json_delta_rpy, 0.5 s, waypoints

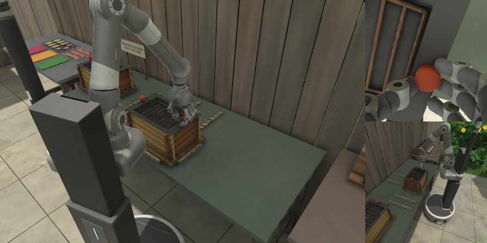R 420 -134 239, 1 0 -100, -6 -100 0, 23, tips 0 -22 175, 30 20 178, 0 24 178, -30 14 176. Base. Camera -545 -602 1016, 72 35 -59, 41 -91 -4

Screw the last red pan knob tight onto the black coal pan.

{"arm": {"position": {"x": 10.1, "y": 8.9, "z": -0.2}, "rotation": {"roll": 0.0, "pitch": 0.1, "yaw": -61.0}, "grip": 0.05, "thumb": {"thumb_x": 0.0, "thumb_y": 9.1, "thumb_z": -3.1}, "index": {"index_x": 0.0, "index_y": -5.3, "index_z": -2.0}, "middle": {"middle_x": 0.0, "middle_y": -9.1, "middle_z": -2.2}, "ring": {"ring_x": 0.0, "ring_y": 0.3, "ring_z": 0.0}}}
